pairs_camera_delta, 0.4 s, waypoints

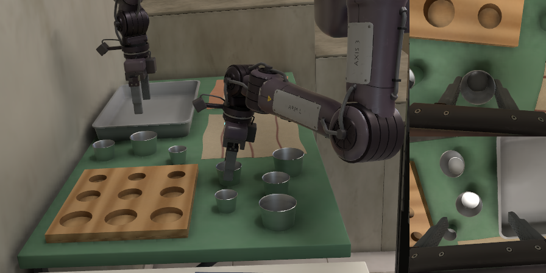R -162 -90 1454, 8 93 36, 7 -36 93, 110. L 53 73 1258, -14 92 37, 6 -36 93, 57. Base. Camera 556, -8 -93 -36

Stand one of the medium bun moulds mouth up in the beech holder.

R: position x=+0 y=+0 z=+0 rotation rx=+0.1 ry=+0.0 rz=+0.0 | L: position x=-1 y=-14 z=-5 grip=-3 | base forward=+0 left=+0 turn_left=+0.0
